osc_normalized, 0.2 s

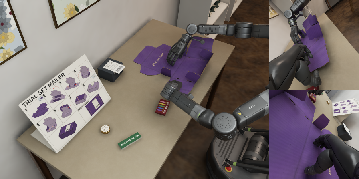R 653 -20 17, 15 0 -99, 11 99 2, 82, tips 15 -3 124, 21 94 125, 4 94 125, -12 95 122, -28 96 107. L 507 265 34, 5 -23 -97, -20 95 -24, 29, tips 16 -17 107, 16 -77 107, 6 -44 75, -10 -40 66, -21 -39 60. Base. Camera 170 1196 1089, 38 -57 -73, -83 -55 0

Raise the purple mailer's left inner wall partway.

[0.000, 0.000, 0.000, 0.000, 0.000, 0.000, -0.39, 0.000, 0.008, 0.001, 0.000, 0.000, 0.000, 0.000, 0.000, 0.000, 0.000, 0.000, 0.000, 0.000, 0.000, 0.000, -0.001, -0.004, 0.001, 0.000, 0.000, 0.000, 0.41, 0.000, 0.000, 0.000, 0.000, 0.000, 0.000, 0.000, 0.000, 0.000, 0.000, 0.000, 0.000, 0.000, 0.000, 0.000, 0.000, 0.000, 0.000]
